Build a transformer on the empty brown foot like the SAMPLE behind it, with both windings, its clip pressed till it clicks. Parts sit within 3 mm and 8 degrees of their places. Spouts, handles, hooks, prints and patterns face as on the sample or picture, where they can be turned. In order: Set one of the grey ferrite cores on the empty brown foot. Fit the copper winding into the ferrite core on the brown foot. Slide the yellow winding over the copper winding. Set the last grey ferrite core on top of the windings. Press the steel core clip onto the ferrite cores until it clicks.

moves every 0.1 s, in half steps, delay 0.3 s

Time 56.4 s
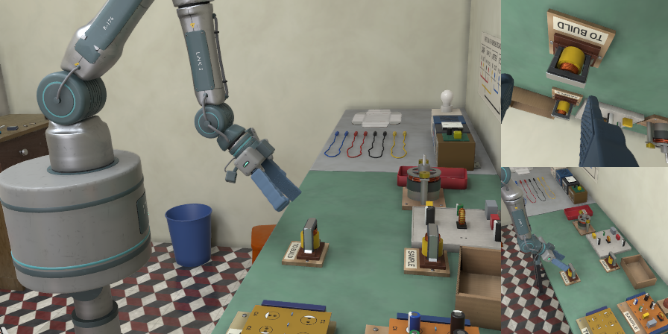C516 R518602534568570480527500596075e454464551

done
